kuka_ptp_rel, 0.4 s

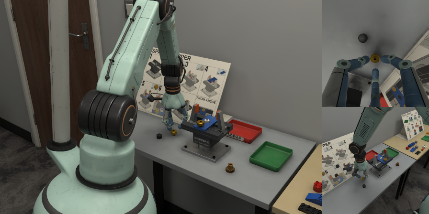R joints -36 41 102 -9 31 28, 388 300 827, 1 0 -100, 96 27 1, 33, tips 0 -24 146, 22 12 147, -21 12 147. Torso joints 280. Base. Camera -366 -781 1562, 48 75 -44, 83 -55 -3

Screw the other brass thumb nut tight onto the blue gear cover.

PTP_REL {A1 0.30, A2 2.51, A3 -0.29, A4 -0.59, A5 -2.24, A6 0.40}
